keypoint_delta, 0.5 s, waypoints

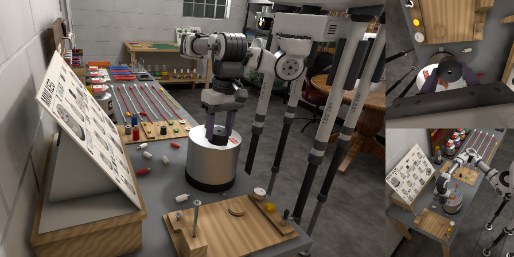R 94 299 605, 0 100 -2, -86 -1 -52, 54. Base. Camera 518, 3 43 90, 100 -7 0

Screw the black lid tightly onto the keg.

R503490577480499520520500487 B500500500
